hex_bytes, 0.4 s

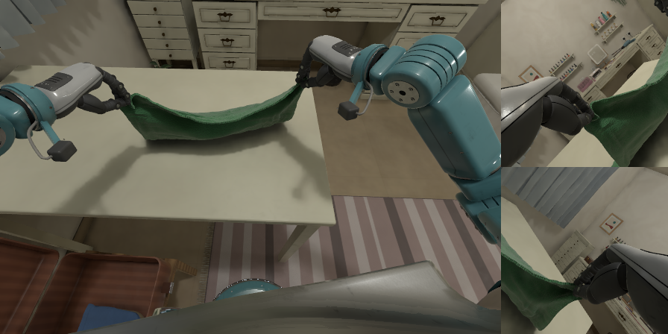R 116 287 405, -26 87 43, -45 -50 74, 0, tips 15 38 125, 21 50 126, 4 47 124. L -265 296 339, 15 87 48, -26 50 -83, 0, tips 15 -50 120, 22 -54 124, 3 -52 123. Base. Head -10 58. Camera 1281, 0 85 53, 100 0 0

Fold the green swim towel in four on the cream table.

80490A622800800800FFF80080080080080080080080080080870261A800800800FFF800800800800800800800800800800800800800800
